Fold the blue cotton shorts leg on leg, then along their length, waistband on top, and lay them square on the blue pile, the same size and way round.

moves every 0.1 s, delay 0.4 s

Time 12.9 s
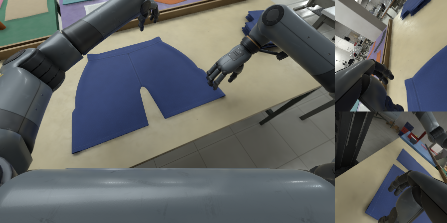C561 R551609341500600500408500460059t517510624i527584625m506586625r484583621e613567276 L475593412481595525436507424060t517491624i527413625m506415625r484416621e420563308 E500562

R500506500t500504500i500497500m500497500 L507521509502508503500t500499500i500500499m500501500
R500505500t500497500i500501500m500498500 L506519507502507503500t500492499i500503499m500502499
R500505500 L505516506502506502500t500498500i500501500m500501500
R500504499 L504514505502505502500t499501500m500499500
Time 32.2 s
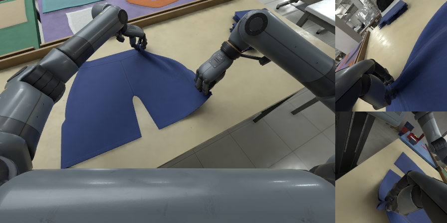C561 R533604329501600500411500454000t516540625i524554625m506554626r487548621e611569279 L460620405497600508420502440002t517457620i525438624m506438624r486443621e415571304 E500562

R486473490 L493486497500502500500m500509496
R483473489 L492486496
R481474489500501500500 L491486496500502500500
R479475488 L490487496
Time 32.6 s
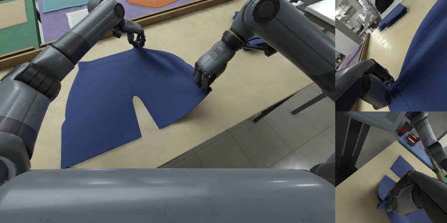C561 R529594326501600500411500454000t515540625i524554625m506554626r487548621e610566281 L459615405497600509419502442002t517457621i525438624m506438624r487444621e413569303 E500562

R477476486 L489488495500502500500
R474478486500501500500 L488489495
R472480487 L486489494499502500500
R470482487 L486490494
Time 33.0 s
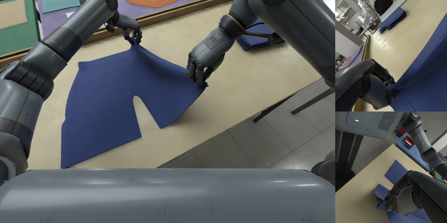C561 R522582321500600500410500456000t515540624i524554625m506554626r487548621e608563285 L455609403497600509417502444002t517457621i525439625m506439624r487444621e410567303 E500562

R469484486e483490519 L486492494500502500500
R469486486500501500500 L485493494
R469487486 L485492494500501500500t503477489
R470490486500501501500 L486494493500502500500
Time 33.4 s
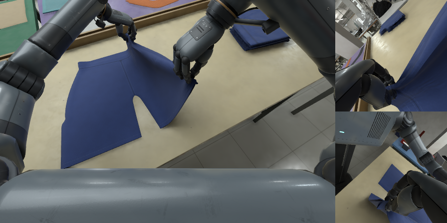C561 R511572316501600500410501457000t515540624i524554625m506554626r487548621e603560292 L450603401497600509416502446002t517457621i525439625m506439624r487444621e406566301 E500562

R471492487 L487496494
R473494488500501501500 L487497494r500501500
R475496489 L488497495499501500500m500510496
R477497489500501500500 L489498495
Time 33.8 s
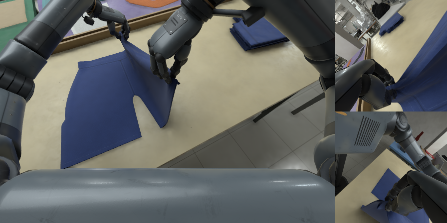C561 R497566309501600500409501458000t515540624i524554625m506554626r487548621e594556301 L444600398497600509415502448002t517457621i525439625m506439624r487444621e401565298 E500562

R480498490 L491499496500501500500
R483498492 L492499496500501500500e494496496
R487499494 L493499497500501500500
R493500497
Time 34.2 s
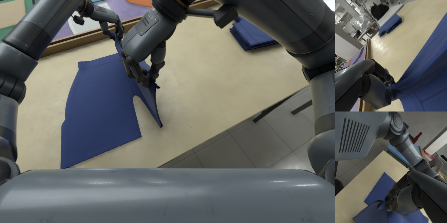C561 R485563304500600500409500459000t515540624i524554625m506554626r487548621e585553307 L438598395498600509414502450002t517457621i525439625m506439624r487445621e398564296 E500562

R498500499 L499500499
hold
hold
L500500500
